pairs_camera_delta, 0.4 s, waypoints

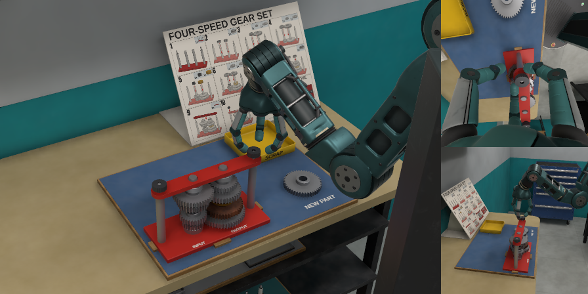R 81 -9 1414, -3 82 57, -11 57 -82, 41, tips 0 -27 153, 24 14 153, -27 16 154. Base. Camera 989, 2 -82 -58

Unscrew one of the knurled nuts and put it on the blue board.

position x=+0 y=+24 z=-31 rotation rx=-0.1 ry=+1.9 rz=+0.9 grip=-4 thumb thumb_x=+0 thumb_y=+0 thumb_z=+0 index index_x=+0 index_y=+0 index_z=+0 middle middle_x=+6 middle_y=-3 middle_z=-3 | base forward=+0 left=+0 turn_left=+0.0
